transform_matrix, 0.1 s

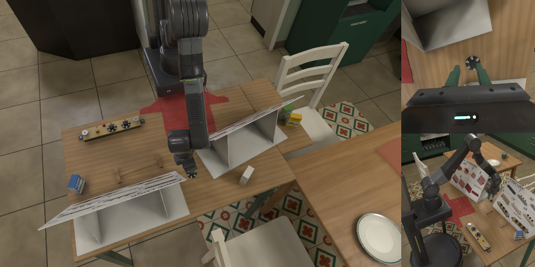R 569 -104 855, 0 18 -98, 100 -2 0, 38. Base. Camera 967 -253 1770, -49 23 -84, 36 93 4
matrix: 0.024 1.000 0.001 0.569 0.983 -0.024 0.182 -0.104 0.182 -0.003 -0.983 0.855; gripper: 0.038
base: 0.000 0.000 0.000

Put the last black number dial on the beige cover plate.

matrix: -0.010 1.000 -0.006 0.579 0.983 0.011 0.182 -0.102 0.182 -0.005 -0.983 0.852
